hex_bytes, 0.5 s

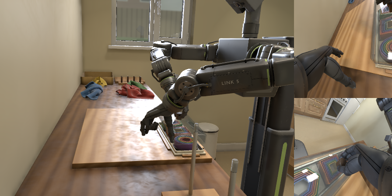R 133 275 918, 1 100 0, 61 0 -79, 14, tips 13 27 104, 20 53 105, 5 53 105, -8 36 47, -18 35 43. L 45 284 720, 0 100 -1, 81 0 -59, 81, tips 13 11 103, 20 -89 104, 5 -89 105, -8 -33 56, -18 -33 50. Base. Camera 388, 1 22 97, 100 -4 0

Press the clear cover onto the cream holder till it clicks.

8058097FE800800800FFF8008008008008008008008008008008008008008008008067F3800800800800000800800800800800800800800800800800800800800800800800800
